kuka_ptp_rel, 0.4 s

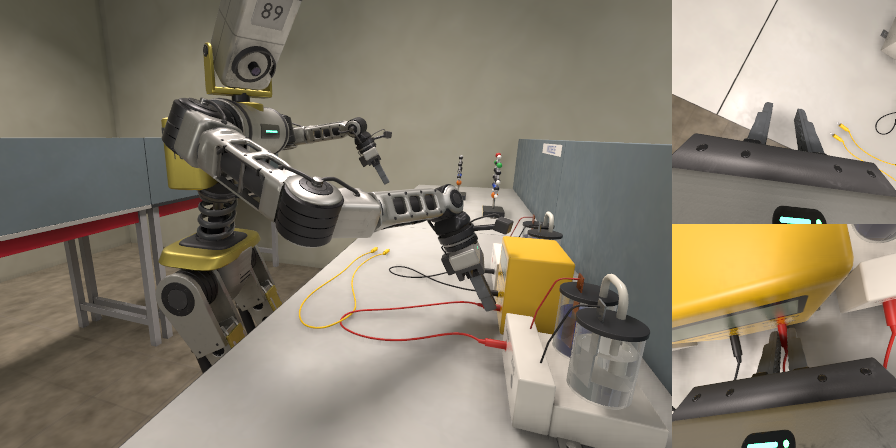R joints 64 28 -74 80 -138 74 -118, 594 -158 45, 47 -8 -88, -17 -99 0, 11. L joints 102 109 -95 126 -101 69 -155, 357 452 201, 50 5 -86, 10 -100 0, 32. Torso joints 407. Base. Camera 427 -839 350, -18 95 -23, 98 19 0

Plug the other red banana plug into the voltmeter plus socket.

R: PTP_REL {A1 -0.62, A2 1.24, A3 -0.32, A4 3.43, A5 -0.78, A6 1.10, A7 1.97}
R: GRIP(0.0)
L: PTP_REL {A1 0.08, A2 0.47, A3 0.13, A4 0.30, A5 0.10, A6 0.03, A7 -0.18}
SET_base({forward 0.3, left 0.0, turn_left 0.02})
